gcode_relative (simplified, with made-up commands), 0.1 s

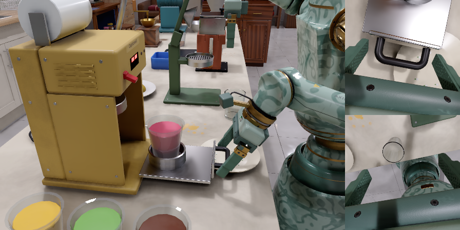R 407 64 255, 0 0 -100, 0 -100 0, 110. L 415 423 56, 51 0 -86, 0 -100 0, 105. Camera 433 999 455, 15 -88 -45, -99 -16 -2

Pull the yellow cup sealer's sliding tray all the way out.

T1 G91 G1 X0.1 Y-0.2 Z0.0
T2 G91 G1 X0.3 Y-0.2 Z0.0 A0.0 B0.0 C0.0 S110.0
